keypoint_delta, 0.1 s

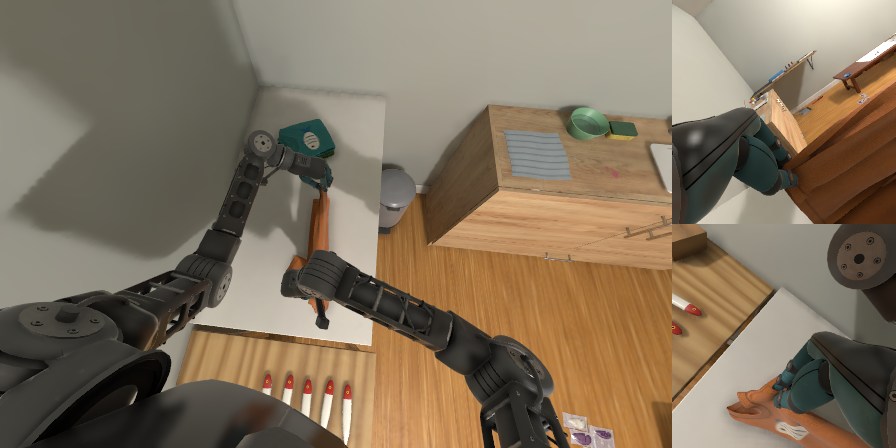R -71 682 69, 28 96 -3, -95 28 11, 0, tips 14 39 125, 22 51 126, 4 51 125, -13 47 121. L -38 696 390, 34 94 -4, -93 34 10, 1, tips 16 -34 125, 22 -50 126, 7 -50 126, -12 -47 122. Base. Camera 834, 0 93 36, 100 0 0

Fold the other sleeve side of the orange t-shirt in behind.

R510495499500500500500500500t505536482i496479489m501490494r500501500 L511496499504498500496502500t503464483i497521490m498511494r500499500 B500500500
